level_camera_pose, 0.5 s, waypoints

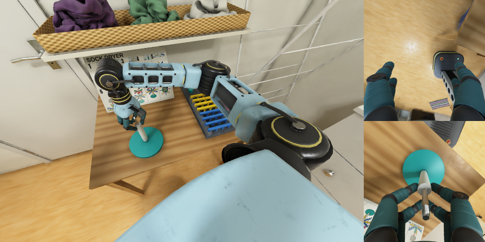R -192 414 288, 0 100 -3, -57 -2 -82, 18, tips 19 -17 131, 19 18 131, -19 5 127, -19 -6 127. L -482 333 -68, 0 100 0, 79 0 62, 112, tips 19 66 131, 19 -66 131, -19 -66 131, -19 66 131. Base. Head -38 54. Camera 570, 0 81 59, 100 0 0
R452603322500600497443498418018t500500500i500500500m500500500r500500500 L379583233500600500579500562112t500500500i500500500m500500500r500500500 B500500500 E500500

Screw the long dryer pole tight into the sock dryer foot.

R453603323499600498414498448003t500516494i500474488m500488494r500512494 L380583233500600500579500562112
